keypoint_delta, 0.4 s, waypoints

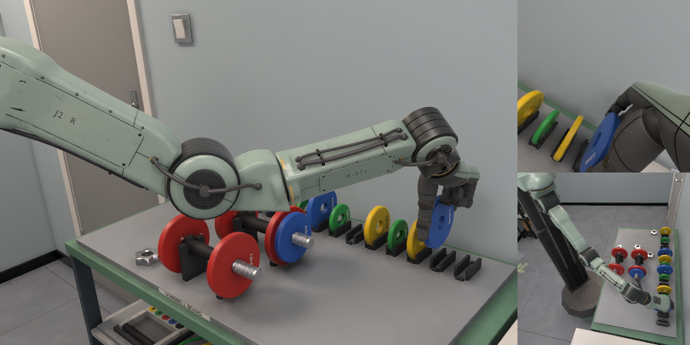R 310 428 883, 1 98 19, 69 -14 71, 66, tips 20 -2 149, 19 113 150, 8 54 76, -13 51 67. Base. Camera 554, -3 33 94, 100 8 0

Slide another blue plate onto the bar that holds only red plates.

R363481414509498512488502490t501547497i504457499m500500500r500499500 B500500500
